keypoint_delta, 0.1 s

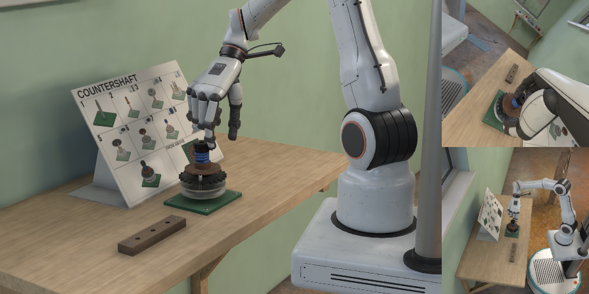R -9 498 1668, 0 100 0, -59 0 -81, 43, tips 22 21 176, 24 107 178, 8 62 105, -14 57 94, -30 56 84. Base. Camera 652, -1 30 95, 100 2 0

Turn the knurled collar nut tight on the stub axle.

R480499494503501504496501496t500500500i497511500m500500499r500500500l500500499 B500500500
